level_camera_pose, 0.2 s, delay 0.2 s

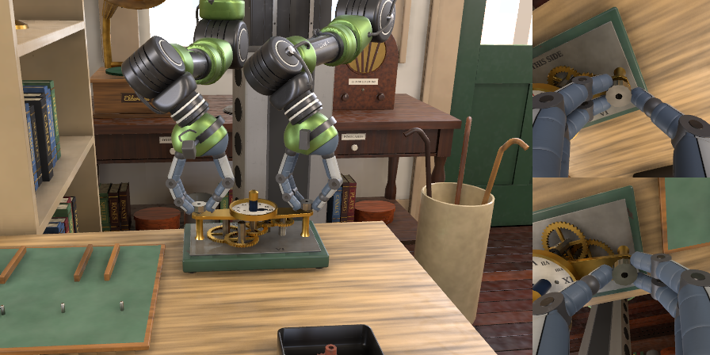R -103 345 883, 0 100 0, -100 0 2, 17, tips 0 -16 145, 12 18 146, -12 19 147. L 78 345 904, 0 100 0, 93 0 -37, 17, tips 0 17 145, 12 -17 147, -12 -16 147. Base. Camera 441, 1 32 95, 100 -2 0
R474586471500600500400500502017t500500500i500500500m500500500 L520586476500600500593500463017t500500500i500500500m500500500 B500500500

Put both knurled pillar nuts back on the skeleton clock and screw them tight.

R474586470500600500453500588002t500506498i500496499m500493498 L519586476500600500513500401002t500495498i500506498m500505498
